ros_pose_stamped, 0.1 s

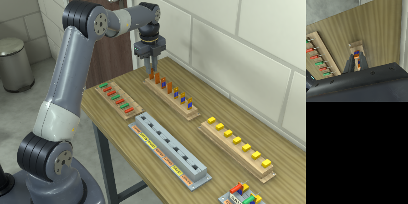R 581 208 71, 0 -1 -100, 100 -8 0, 17. Base. Camera -112 -703 827, 47 62 -62, 77 -63 -4
pose: {position: {x: 0.5806, y: 0.2076, z: 0.0712}, orientation: {x: 0.735, y: 0.678, z: -0.005, w: 0.002}}
gripper: {position: 0.0168}
base: {forward: 0.0000, left: 0.0000, turn_left: 0.000}

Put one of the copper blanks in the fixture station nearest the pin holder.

pose: {position: {x: 0.5808, y: 0.2077, z: 0.0847}, orientation: {x: 0.735, y: 0.678, z: -0.003, w: 0.002}}
gripper: {position: 0.0002}
base: {forward: 0.0000, left: 0.0001, turn_left: 0.000}
